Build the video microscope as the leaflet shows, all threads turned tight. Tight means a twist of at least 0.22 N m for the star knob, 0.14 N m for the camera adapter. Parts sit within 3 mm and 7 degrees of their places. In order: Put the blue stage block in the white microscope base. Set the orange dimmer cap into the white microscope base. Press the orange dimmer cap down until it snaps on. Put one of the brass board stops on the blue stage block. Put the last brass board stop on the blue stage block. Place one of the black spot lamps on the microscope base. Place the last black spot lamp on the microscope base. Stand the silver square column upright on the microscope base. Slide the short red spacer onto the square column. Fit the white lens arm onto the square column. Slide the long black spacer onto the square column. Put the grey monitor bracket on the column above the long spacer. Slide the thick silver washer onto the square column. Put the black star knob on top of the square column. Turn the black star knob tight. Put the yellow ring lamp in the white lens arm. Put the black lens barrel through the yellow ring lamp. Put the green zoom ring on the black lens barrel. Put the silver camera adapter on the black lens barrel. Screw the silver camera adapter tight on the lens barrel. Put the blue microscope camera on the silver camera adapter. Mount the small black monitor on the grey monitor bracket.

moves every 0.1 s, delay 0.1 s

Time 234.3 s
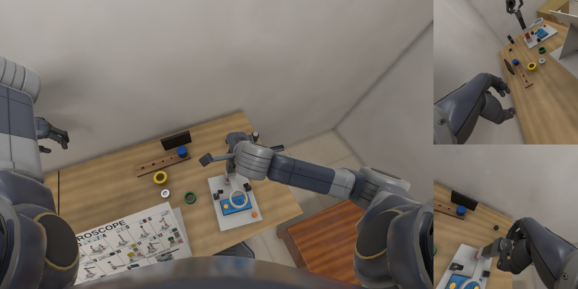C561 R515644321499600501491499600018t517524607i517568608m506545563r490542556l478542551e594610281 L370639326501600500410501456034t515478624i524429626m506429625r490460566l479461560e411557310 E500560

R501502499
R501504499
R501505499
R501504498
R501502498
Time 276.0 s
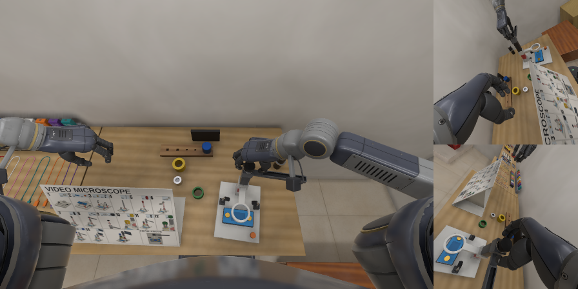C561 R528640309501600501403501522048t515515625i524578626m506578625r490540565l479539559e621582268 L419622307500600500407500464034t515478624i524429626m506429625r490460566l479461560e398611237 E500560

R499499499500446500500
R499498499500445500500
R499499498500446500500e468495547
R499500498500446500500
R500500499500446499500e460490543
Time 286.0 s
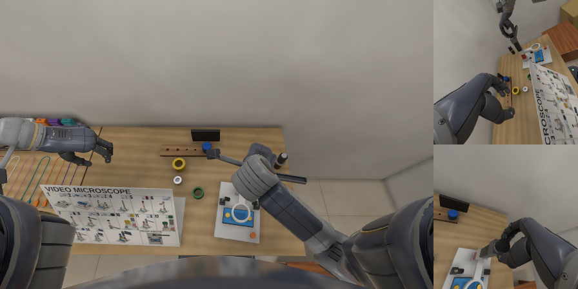C561 R528639310499600502543499590030t515524624i524568625m507568625r490543556l478542551e572630248 L419622307500600500407500464034t515478624i524429626m506429625r490460566l479461560e398611237 E500560

Rt500498500i500503500m500503500
Rt500496500i500504500m500504500
Rt500494500i500507500m500507500r500499503l500499501
Rr500499504l501497503
R500500498t500496500r500499503l501498505
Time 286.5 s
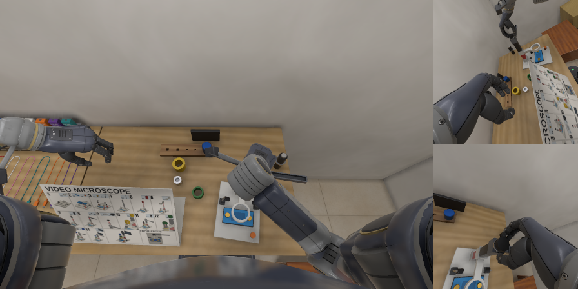C561 R528639309500600501548499588040t515519624i524574625m507574626r490542557l478541551e570630247 L419622307500600500407500464034t515478624i524429626m506429625r490460566l479461560e398611237 E500560

Rr500499506l501499503
Rr500499505l500500502
R501500500500485500500r500499505l500500502e525494505
R501500500500464500500r500500502e560480512
R503500499500451499500r500500501l501500502
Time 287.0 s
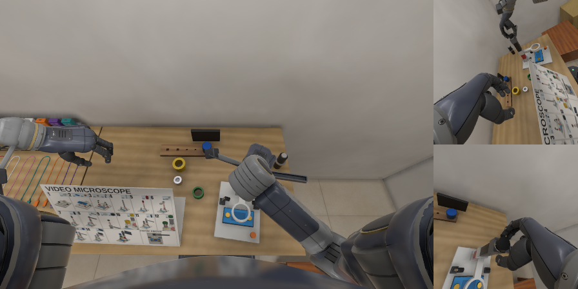C560 R528640310500600501540499592047t515516624i524578625m507578626r490540565l478539556e574629249 L419622307500600500407500464034t515478624i524429626m506429625r490460566l479461560e399611237 E500560

R503500497500446499500e577455505
R501500497499446500500l500500502
R500499497499447501500
R499499498500449501500l500500501
R499498499501453501500
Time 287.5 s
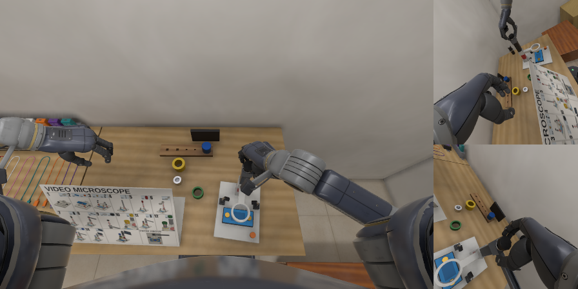C560 R528640309501600500447500585047t515516624i524578625m507578626r490540566l478539559e611605254 L419621307500600500407500464034t515478624i524429626m506429625r490460566l479461560e398611237 E500560

R500498500500456501500
R500498501500458500500e511448538
R500498501501458500500
R500499500500456501500
R500499499500453501500
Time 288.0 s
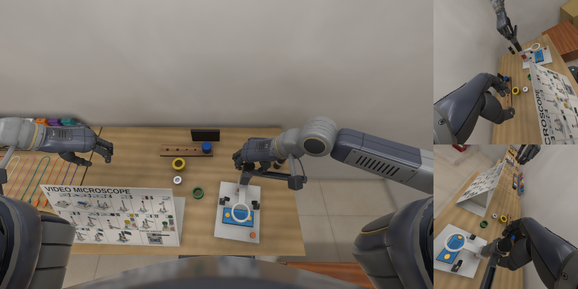C561 R528640309501600501402501518047t515516624i524578625m507578626r490540566l478539559e622576272 L419622307500600500407500464034t515478624i524429626m506429625r490460566l479461560e398611237 E500560

R499498499500449500500
R499499499500446500500
R499500499500446500500e466498546
R499500499500446499500
R500499499500446499500e459492542
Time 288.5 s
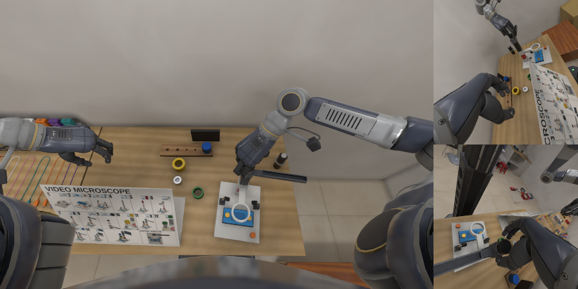C561 R528640309500600501422501437047t515516624i524578625m507578626r490540566l478539559e609576293 L419622306500600500407500464034t515478624i524429626m506429625r490460566l479461560e398611237 E500560

R500499498500446499500e457484539
R501500498501446499500t500505500i500495500m500494500e457481534
R501500498501446499500
R501499499500454499500t500505500i500495500m500494500e466490519
R501499499499475500500t500499500i500495500m500496500
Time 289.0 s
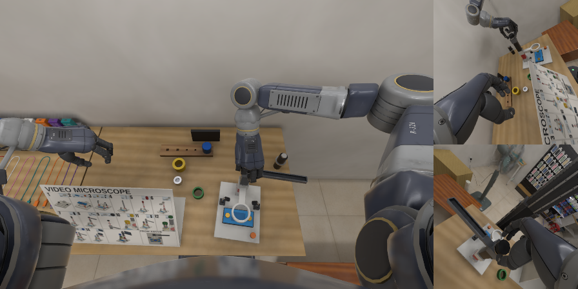C561 R528640309500600502513502401042t515518624i524575625m507575626r490540566l478539559e587569312 L419622306500600500407500464034t515478624i524429626m506429625r490460566l479461560e399611236 E500560

R501500499500493500500t500505499i499498500m500497499
Rt501516497i499493499m499492498r500500498l500501498
Rt502527493i499489497m499488495r500500497l501500497
Rt502525492i499487496m499488495r500500497l501501497
Rt502515496i499492498m500492497r500500497l501501497
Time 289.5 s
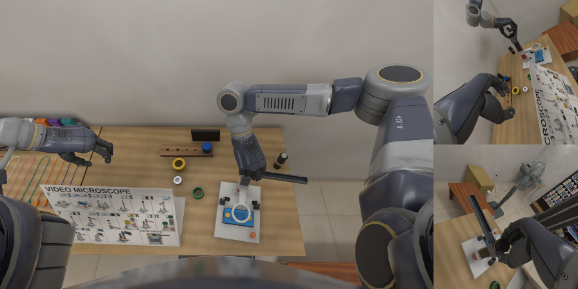C561 R528640309500600501544501410029t515525624i524569625m506568625r490541564l479539558e583568314 L419622306500600500407500464034t515478624i524429626m506429625r490460566l479461560e398611237 E500560

R501500499500507500500t501511498i499495499m500495499r500500497
R501500499500527501500t501509498r500500497l500500498e518505491
R501500499500546501500t501508498i499496499m500496499r500500497l500500498
R503500499500554501500t502507499i499497500m500497499l500500498e541511474
R503500498500554501500t502506499r500501497l500501498
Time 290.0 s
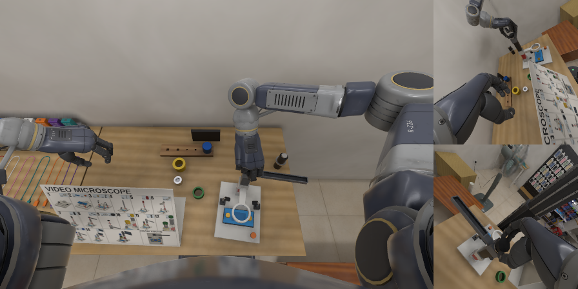C561 R528640309500600501508501400029t514524624i524569625m506568625r490540560l479540554e591570310 L419622306500600500407500464034t515478624i524429626m506429625r490460566l479461560e399611237 E500560

R502500498500554501500l500501498e542508464
R500500498500554501500t503506499i500498499
R500500499500554501500m500498499r499501499l500501499e538503457
R500500499500554501500t503505499
R501500498500551501500t503506499r500502499e527496460
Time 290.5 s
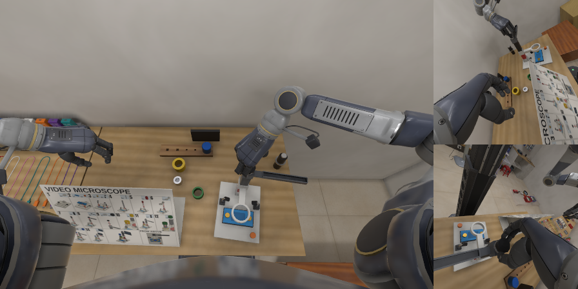C561 R527640309500600501426501433030t514524624i523569625m506568625r490541557l478541551e612574290 L419622306500600500407500464034t515478624i524429626m506429625r490460566l479461560e398611237 E500560

R501500498501548500500t503510498i499496499m500495499
R501500498500544500500t503512497i499495499m500494498
R501500497500540501500i499494499e510512470
R500500497500538501500t503513497i499493499m500493498e504532467
R500501498500540500500
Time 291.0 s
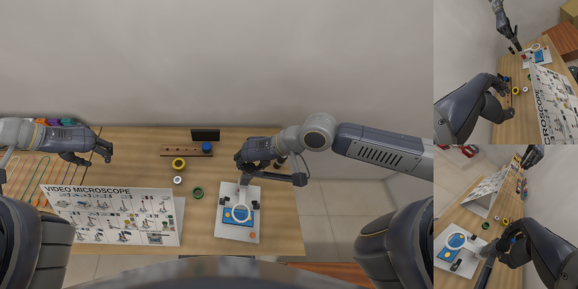C561 R528639309500600501403500524029t514525624i523569625m506568625r490543556l478542551e623573272 L419621306500600500407500464034t515478624i524429626m506429625r490460566l479461560e398611237 E500560

R500501498500541500500
R500501498500545500500t503511498
R500500499500550499500i500494499m500494499
R500500499500554499500t503510499
R500500500500555499500t503509499i499495499m500495499
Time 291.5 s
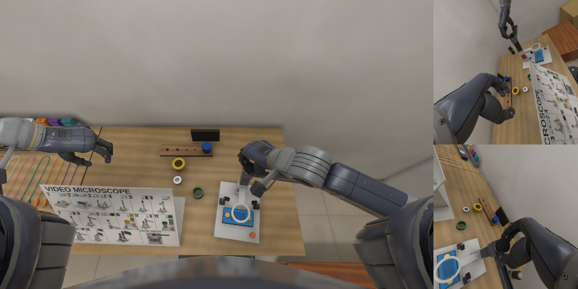C561 R527640309499600501443499582029t514525624i523569625m506568625r490543556l478542551e612603256 L419621306500600500407500464034t515478624i524429626m506429625r490460566l479461560e398611237 E500560

R501500500500553499500t503508499i499496499m500496499e426553495
R501500498500549500500t503506499i499497499m500497499
R500500496500542500500t502503499i500498499m500498499
R501501495499525499500t500501500i500499500m500499500
Rt500499500i500501500m500501500
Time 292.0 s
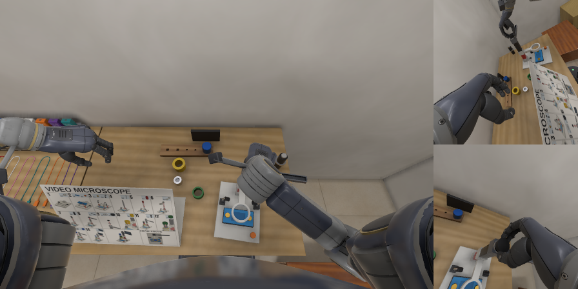C561 R528639310498600502541499591030t515523624i523569625m507568626r490543556l478542551e576629250 L419622307500600500407500464034t515478624i524429626m506429625r490460566l479461560e398611237 E500560

Rt500498500i500502500m500502500
R502502498500500499500t500497500i500503500m500503500
R501501499t500496500i500504500m500505500
Rt500494500i500507500m500508500r500499502l500499501
R500500498r500498506l501498505
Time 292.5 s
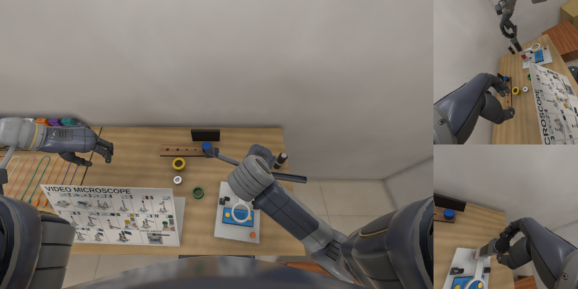C561 R528640309500600502548499588038t514520624i524573625m507571626r490543556l478542551e572630249 L419622307500600500407500464034t515478624i524429626m506429625r490460566l479461560e398611237 E500560

Rr500498504l500498504
Rr500498506l501498506
R501499499500495500500r500499505e504500499
R501499500500476500500l501500504e536490505
R502500500500457499500
